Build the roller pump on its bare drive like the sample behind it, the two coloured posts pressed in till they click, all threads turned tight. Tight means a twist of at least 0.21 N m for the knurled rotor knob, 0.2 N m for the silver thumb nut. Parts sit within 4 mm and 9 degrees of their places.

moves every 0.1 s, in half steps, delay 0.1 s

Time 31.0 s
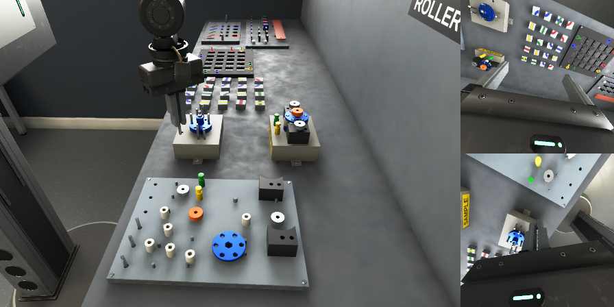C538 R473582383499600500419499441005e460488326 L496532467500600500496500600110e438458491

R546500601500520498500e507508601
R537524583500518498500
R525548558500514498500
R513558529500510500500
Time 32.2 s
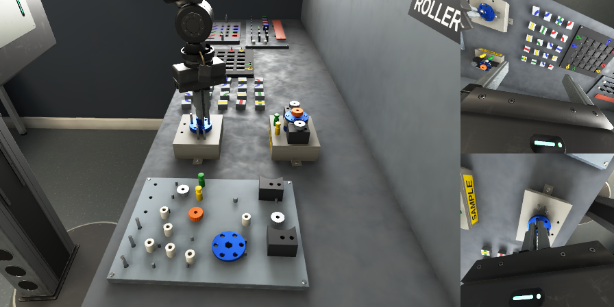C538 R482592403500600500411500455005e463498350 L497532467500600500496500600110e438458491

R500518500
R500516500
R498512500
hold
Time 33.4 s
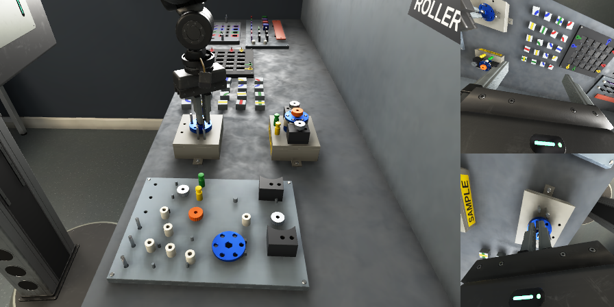C538 R482596403500600500411500455007e464500351 L497532467500600500496500600110e438458491

hold
hold
hold
hold
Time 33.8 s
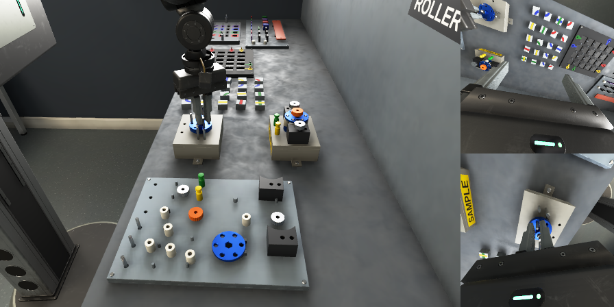C538 R482596403500600500411500455012e464500351 L497532467500600500496500600110e438458491

hold
hold
R498478500
R498454498
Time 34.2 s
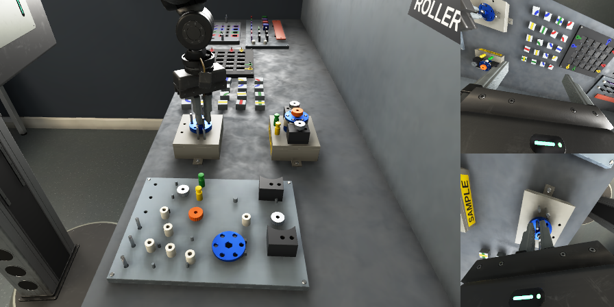C538 R482596403500600500411500455012e464500351 L497532467500600500496500600110e438458491

R496426489
R487418471e487436463
R474438436e488444426
R461470405500500500505
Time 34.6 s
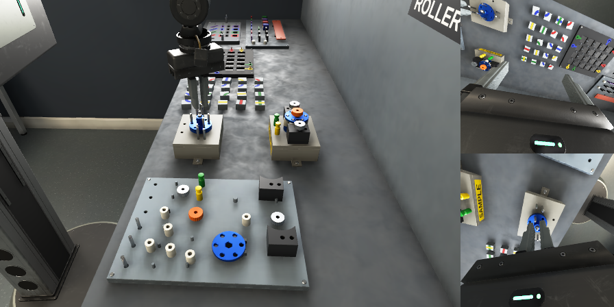C538 R480582400500600500411500455012e462492347 L497532467500600500496500600110e438458491

R455496385
R456502381
R454510381
R453514383e473504387
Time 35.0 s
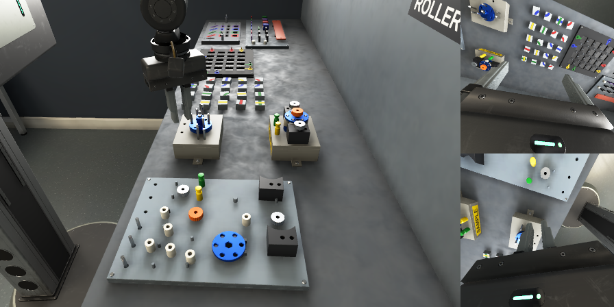C538 R472580378501600500411501455017e460488326 L497532467500600500496500600110e438458491

R453522385e468508390
R455528387e464516393
R456538390e461528397
R458546392e458536400
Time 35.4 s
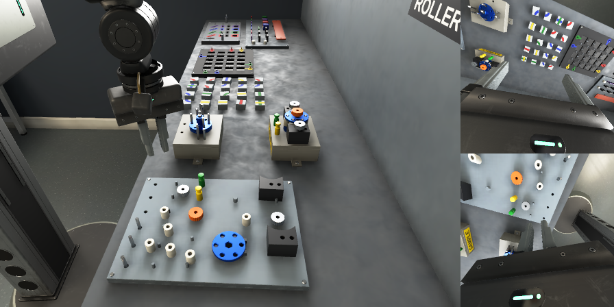C538 R464584358501600500411500455017e454490304 L496532467500600500496500600110e438458491

R461558405e462546413
R467568420e469554431
R478566447e480550453
R489552471e494538480
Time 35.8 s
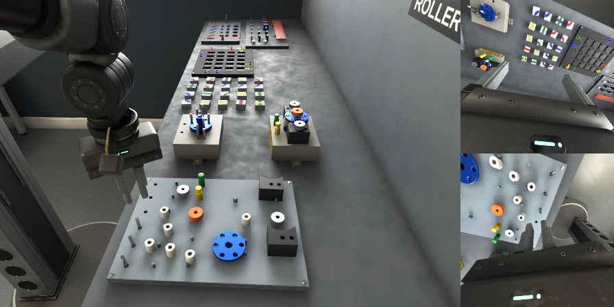C538 R456597338500600500411500455017e447498286 L496532467500600500496500600110e438458491

R498532491
hold
hold
hold
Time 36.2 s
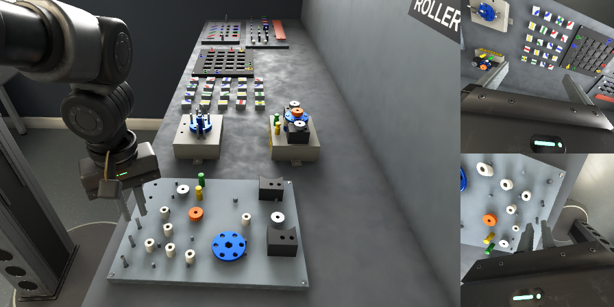C538 R456603336500600500411500455017e446504284 L497532467500600500496500600110e438458491

hold
R500502498
R500508498
R500514498
R500518500
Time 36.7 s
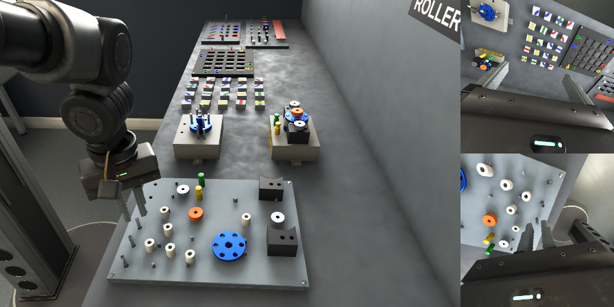C538 R456603335500600500411500455017e446504284 L497532467500600500496500600110e438458491

R500520500
R500518500
R500512500
hold
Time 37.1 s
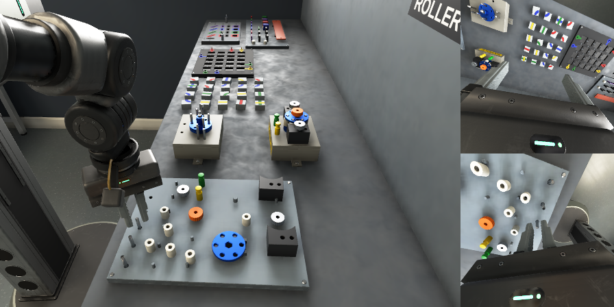C538 R456607335500600500411500455017e447507284 L497532467500600500496500600110e438458491

hold
R500500500500500500483
hold
hold
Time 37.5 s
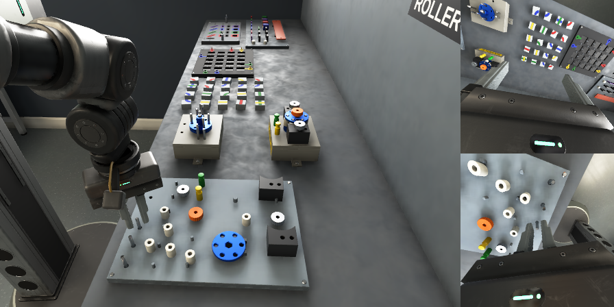C538 R456607335500600500411500455013e447507284 L497532467500600500496500600110e438458491

hold
hold
hold
R500482502
R499460504
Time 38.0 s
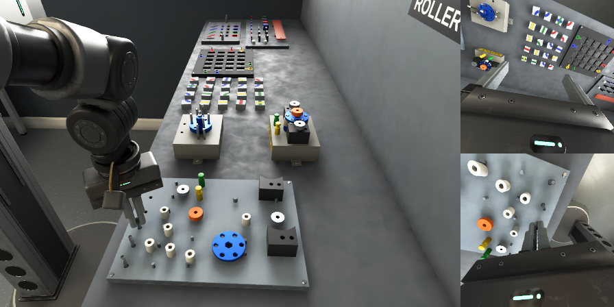C538 R456607335500600500411500455005e447507284 L497532467500600500496500600110e438458491

R503436517
R510424534
R517422560e521436551
R523430580e531440571
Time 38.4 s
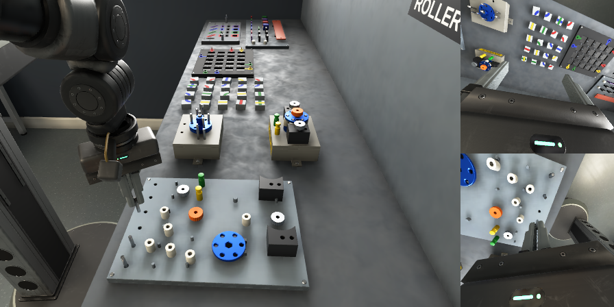C538 R457595340500600500411500455005e446500285 L496532467500600500496500600110e438458491

R527442595e537448584
R527452601e536460588
R529460603e535470594
R529466603e530476596
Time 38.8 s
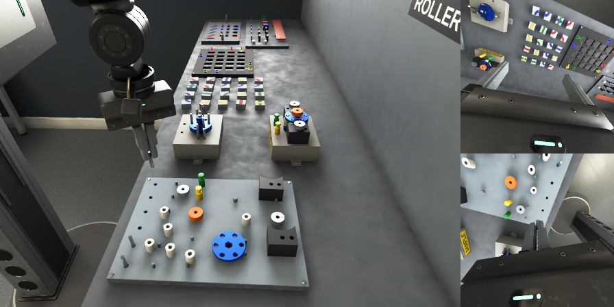C538 R462584358500600499411500455005e453490301 L497532467500600500496500600110e438458491

R530474608e528482599
R530480608e523488600
R530484610e519492601
R530488610e515496603
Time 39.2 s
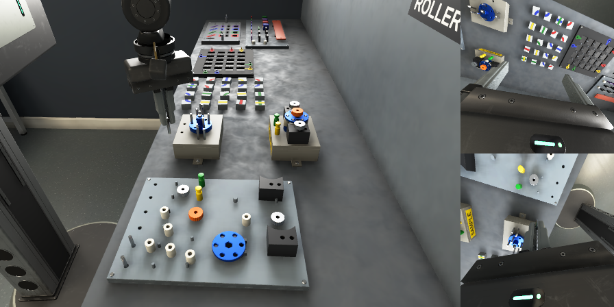C538 R468579379500600499411499455005e458486321 L497532467500600500496500600110e438458491

R530492610e510502604
R530496610e506506607
R530504610e501514610
R529516601e497518601
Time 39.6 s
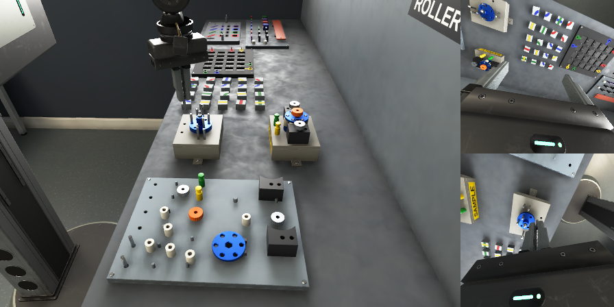C538 R473577400500600499411499455005e461486342 L497532467500600500496500600110e438458491

R521546571
R511570537
R504572511
R502554498
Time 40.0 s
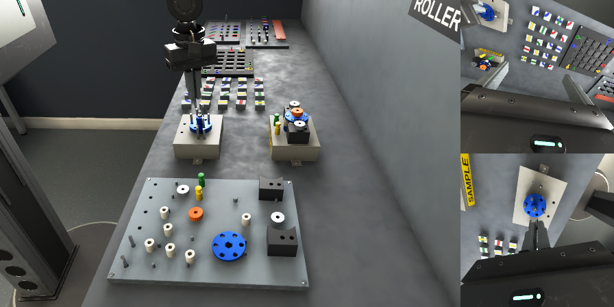C538 R477587413500600499411499455005e461493358 L496532467500600500496500600110e438458491

R501530496
hold
hold
hold
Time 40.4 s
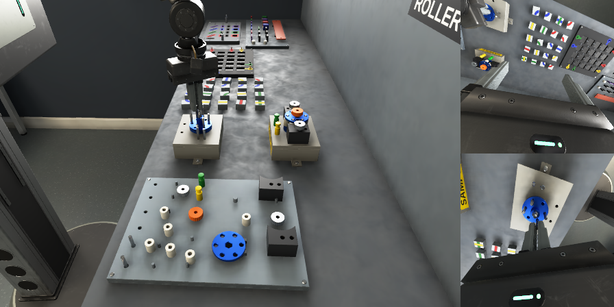C538 R477593413500600500411500455005e462498359 L497532467500600500496500600110e438458491

hold
hold
hold
hold
hold
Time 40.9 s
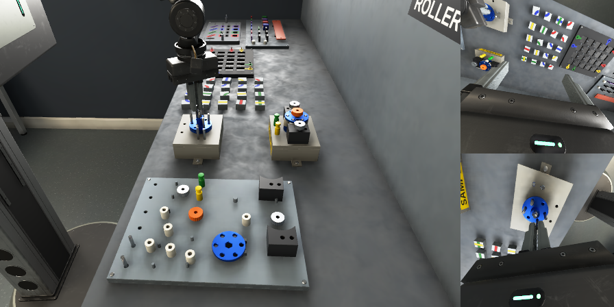C538 R477592413500600500411500455005e462498359 L497532467500600500496500600110e438458491

R498506500
R498512500
R498516500
R500516500
hold
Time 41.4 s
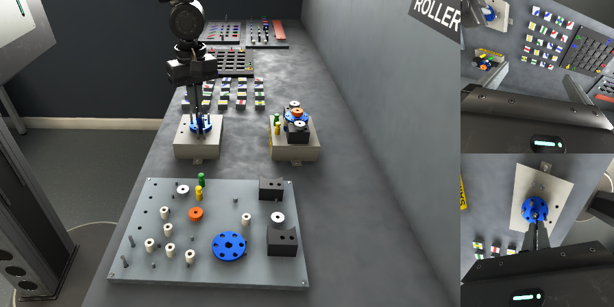C538 R477594413500600500411500455005e462499359 L497532467500600500496500600110e438458491

hold
R500500500
hold
hold
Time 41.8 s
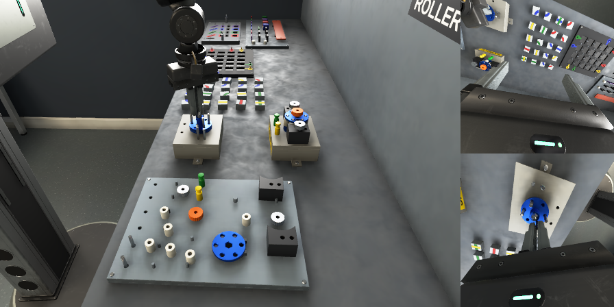C538 R477596413500600500411500455005e462500359 L497532467500600500496500600110e438458491

hold
hold
R500500500500500500510
R500500500500500500507
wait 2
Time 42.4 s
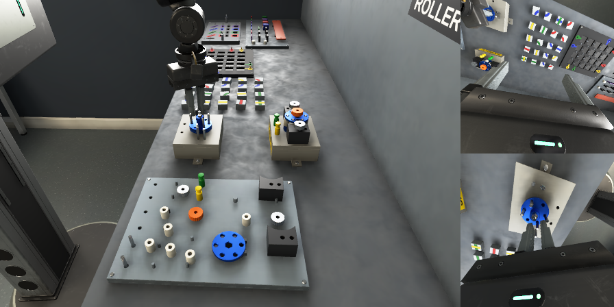C538 R477596413500600500411500455015e462500359 L497532467500600500496500600110e438458491

hold
hold
hold
hold
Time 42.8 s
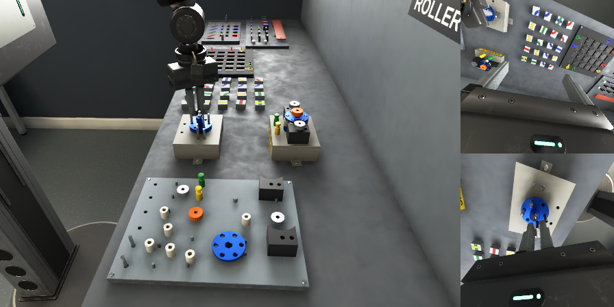C538 R477596413500600500411500455012e462500359 L497532467500600500496500600110e438458491

hold
hold
hold
R500480500
R498458498500502500500
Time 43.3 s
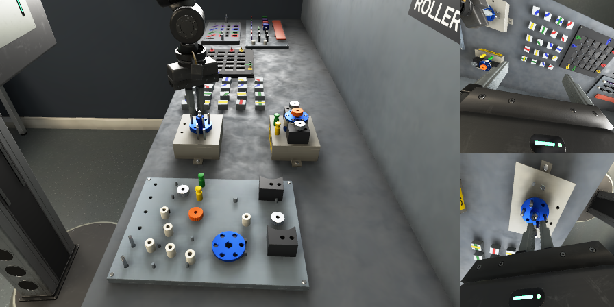C538 R477596413500600500411500455012e462500359 L497532467500600500496500600110e438458491

R498430491500506500500
R494420478500510500500e490440468
R486436444500512500500e496450438
R477466410500512500505e500468404
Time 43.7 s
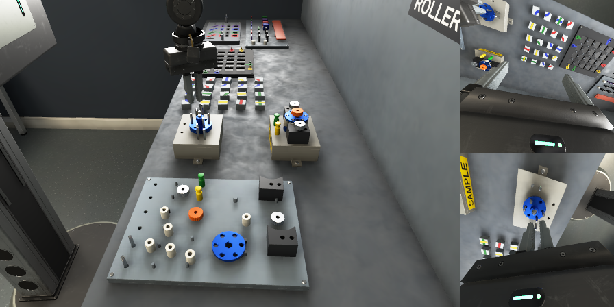C538 R477584411500600500409500458012e461492356 L497532467500600500496500600110e438458491

R471490388502514500500e502486384
R472498383500516500500
R471500384500516502500
R469500386500516502500
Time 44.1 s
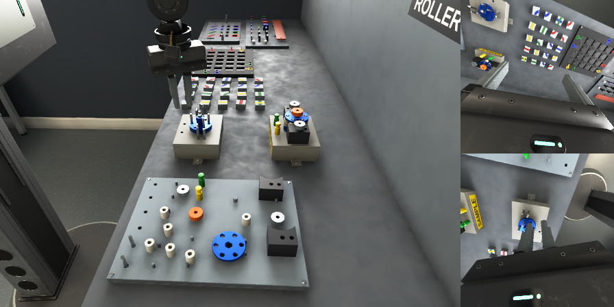C538 R472580392501600500406501467017e461488335 L497532467500600500496500600110e438458491

R469502386500518502500
R469506384500518500500e470502390
R471512384498518500500e466502394
R471516386500516500500
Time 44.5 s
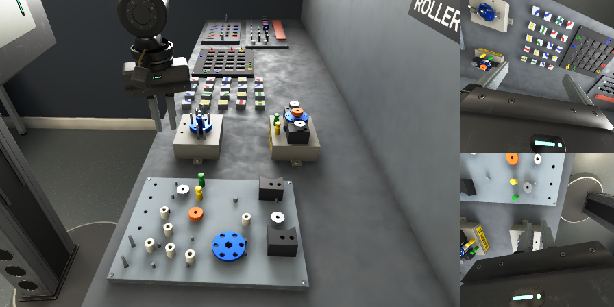C538 R466580369500600501402500478017e457489313 L497532467500600500496500600110e438458491

R471522388500516502500
R470530390500516502500
R472540393498518502500
R473548397498516500500e448540411
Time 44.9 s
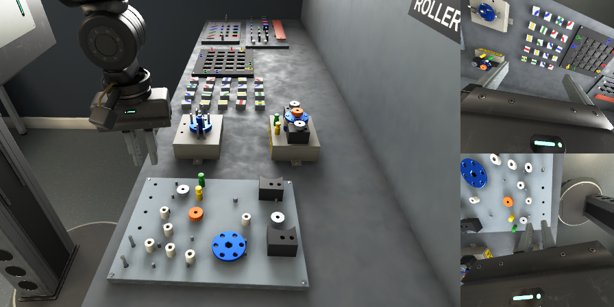C538 R461584350500600501401500488017e449492292 L497532467500600500496500600110e438458491

R477558408498514500500e452540423
R480564425500514500500
R487562451500514500500
R494548477500512500500
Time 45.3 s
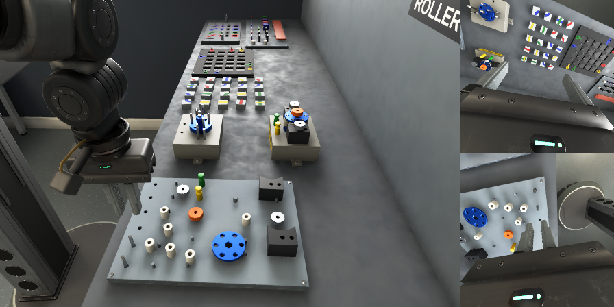C538 R456596329500600500400500500017e439501277 L496532467500600500496500600110e438458491

R500528492498508500500
hold
hold
hold
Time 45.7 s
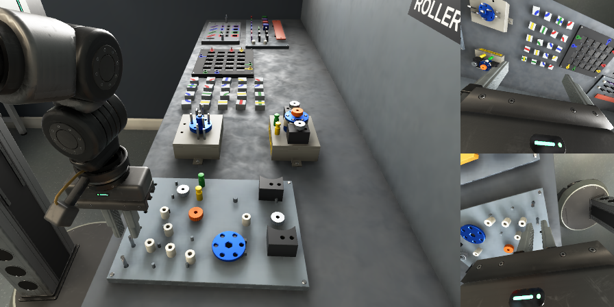C538 R455602325500600500400500506017e438506274 L497532467500600500496500600110e438458491

R498500500
R500502500
R500506502
R499510504
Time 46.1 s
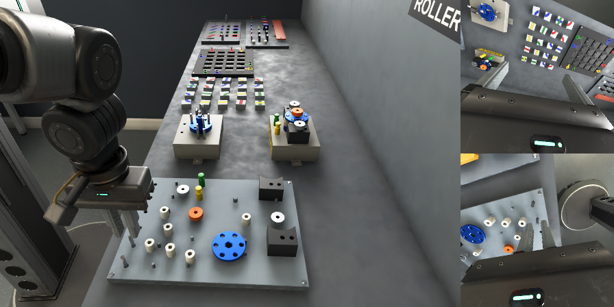C538 R455602325500600500400500506017e438506274 L497532467500600500496500600110e438458491

R498518502
R498522500
R500522498
R500516500
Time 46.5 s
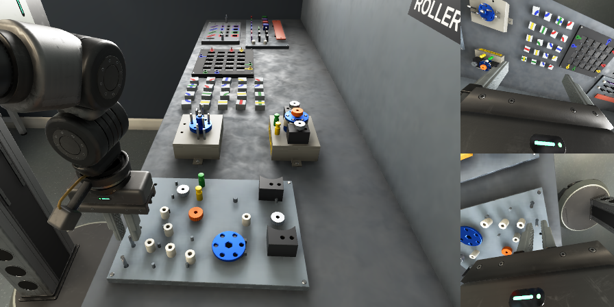C538 R455605326500600500400500506017e439508275 L497532467500600500496500600110e438458491

hold
hold
hold
R500498500500500500483
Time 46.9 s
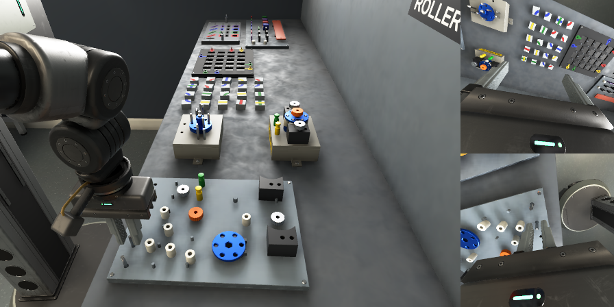C538 R455608326500600500400500506017e439510275 L497532467500600500496500600110e438458491

hold
hold
hold
hold
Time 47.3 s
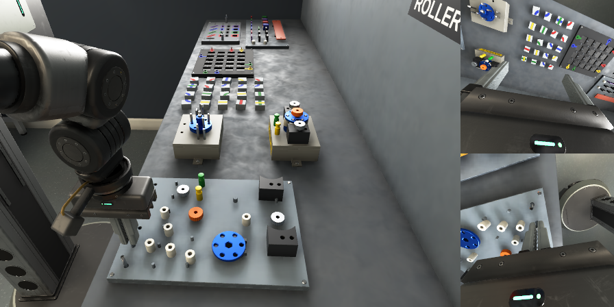C538 R455607326500600500400500506005e439509275 L497532467500600500496500600110e438458491

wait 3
R500500502
hold
hold
R498480502502504500500
R501460506502510500500
R506440530500514500500
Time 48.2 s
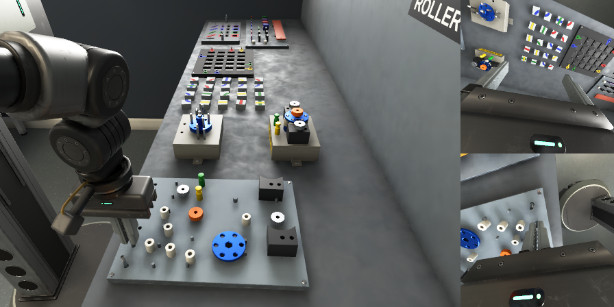C538 R455607326500600500400500507004e439509275 L497532467500600500496500600110e438458491

R514432556498516500500e532446545
R524438586500516500500e551444575
R529452601500518500500
R531468612500518500500
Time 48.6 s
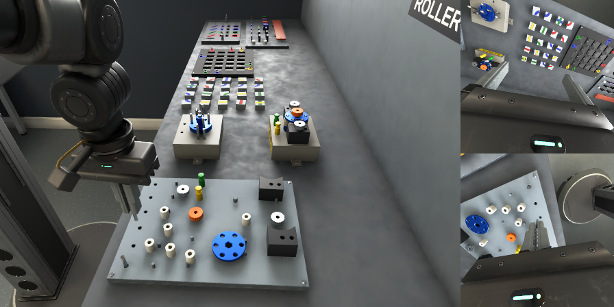C538 R457594335500600500401500517004e444500282 L496532467500600500496500600110e438458491

R531478612500520500500
R531488614502520500500
R533494616502520500500
R533498616500518500500e540496612
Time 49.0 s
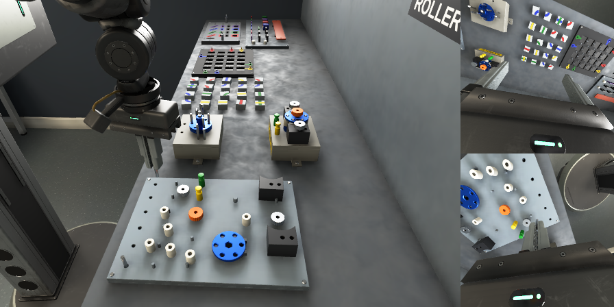C538 R464589357500600500405500530004e455496303 L497532467500600500496500600110e438458491

R534500619500518500500
R534500619500518498500
R533500616500518498500
R531502612500518498500
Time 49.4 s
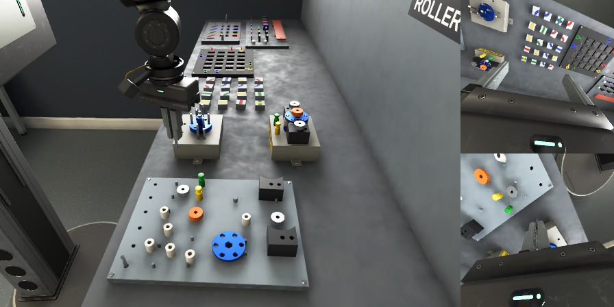C538 R470589380500600500409500541004e462496325 L497532467500600500496500600110e437458491

R527506603502516500500
R521512579502516500500e502514582
R514516552500514500500
R508514524500508498500
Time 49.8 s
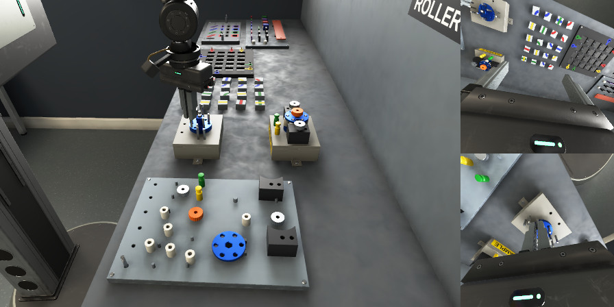C538 R475590400499600500414499552004e464499345 L497532467500600500496500600110e437458491

hold
hold
hold
hold
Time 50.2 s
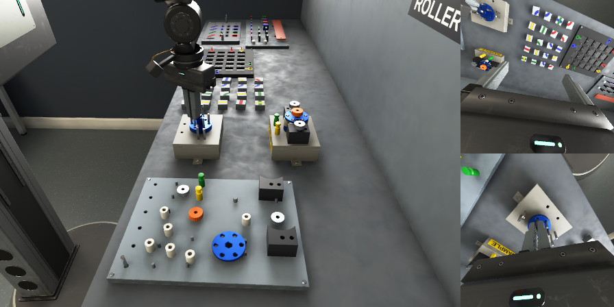C538 R476592403500600500416500555004e464500348 L497532467500600500496500600110e438458491

R500506502
R500514500
R500518500
R500516498
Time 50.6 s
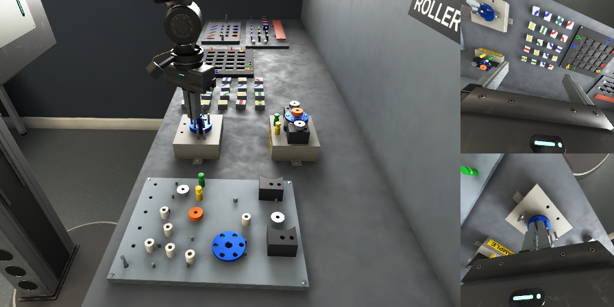C538 R476593404500600500416500555004e464501349 L497532467500600500496500600110e438458491

R500510500
hold
hold
hold
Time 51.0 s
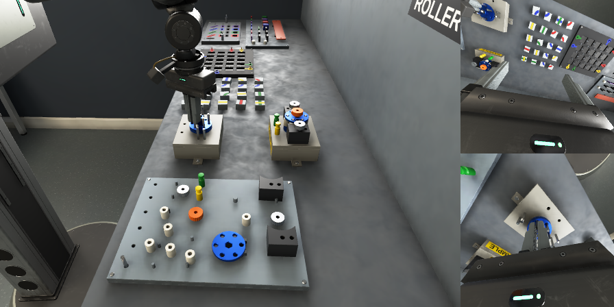C538 R476596404500600500416500555004e464503349 L497532467500600500496500600110e438458491

hold
hold
R500500500500500500510
R500500500500500500507
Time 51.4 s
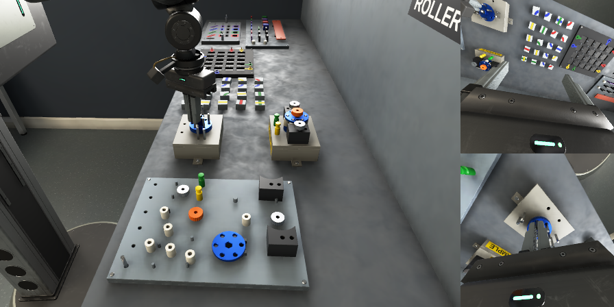C538 R476596404500600500416500555004e464503349 L497532467500600500496500600110e438458491

hold
hold
hold
hold
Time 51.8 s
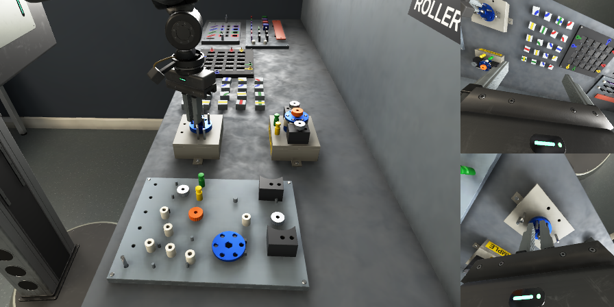C538 R476596404500600500416500555011e464503349 L497532467500600500496500600110e438458491

hold
hold
hold
hold
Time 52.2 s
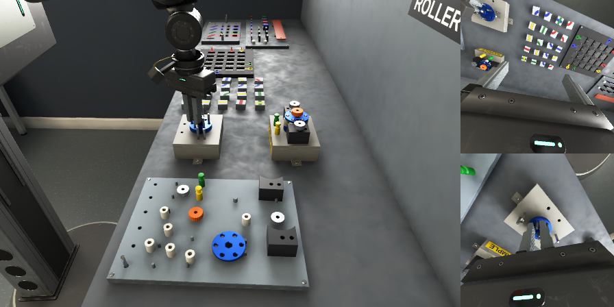C538 R476596404500600500416500555011e464503349 L497532467500600500496500600110e438458491

R500480500
R498458498
R497430493e488436489
R494418480e481418480
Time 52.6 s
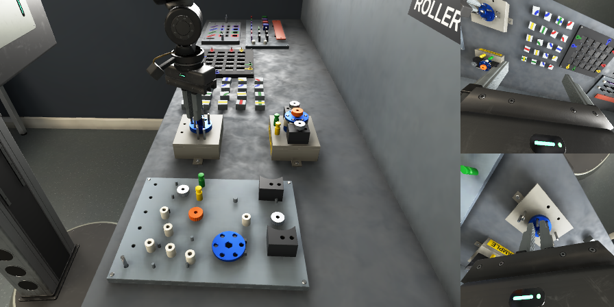C538 R477592403500600500416500555011e464500348 L497532467500600500496500600110e438458491

R486432446e484430446
R477464410500500500506e489462408
R471490386e491486388
R472498383e485492387
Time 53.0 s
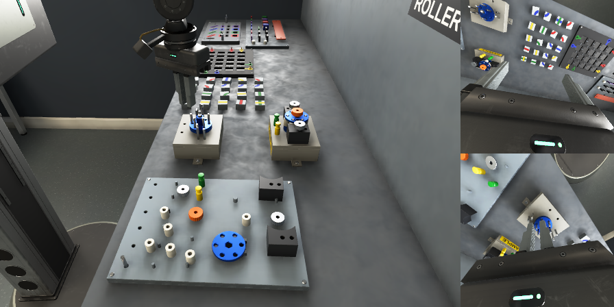C538 R474580394501600500416501555011e461488338 L496532468500600500496500600110e438458491

R470500382e479496388
R469500386e473498389
R469502386e467502388
R471506386e462506393
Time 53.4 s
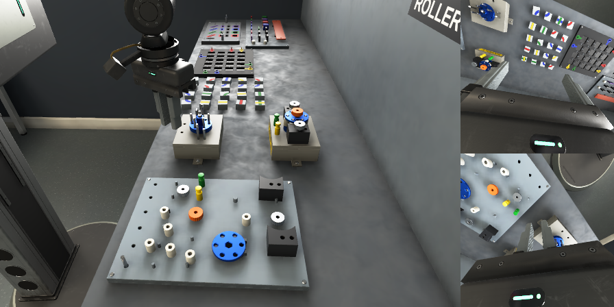C538 R469580374501600500416500555017e457487316 L497532467500600500497500600110e438458491

R471512384500502502500e455510394
R471518384
R471524386
R471530388
